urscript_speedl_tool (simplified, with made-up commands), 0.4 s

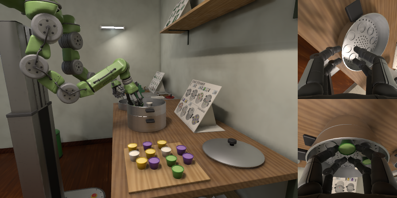R -76 252 1007, 31 93 20, -55 0 84, 35, tips 18 -26 147, 18 25 147, -18 8 147, -18 -8 147. L -267 299 1541, 39 91 -15, 85 -41 -32, 29, tips 18 23 146, 18 -23 146, -18 -23 146, -18 23 147. Base. Camera 1242, 0 21 98, 100 2 0

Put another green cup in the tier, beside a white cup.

right: speedl(in_tool([0.007, 0.001, 0.021, 0.00, 0.00, 0.00]), a=5)
right: rq_move(214)
right: set_thumb([0.000, 0.000, 0.000])
right: set_index([0.000, 0.000, 0.000])
right: set_middle([0.000, 0.000, 0.000])
right: set_ring([0.000, 0.000, 0.000])
left: speedl(in_tool([0.000, 0.000, 0.000, 0.00, 0.00, 0.00]), a=5)
left: rq_move(196)
left: set_thumb([0.000, 0.000, 0.000])
left: set_index([0.000, 0.000, 0.000])
left: set_middle([0.000, 0.000, 0.000])
left: set_ring([0.000, 0.000, 0.000])
set_base([0.000, 0.000, 0.000])
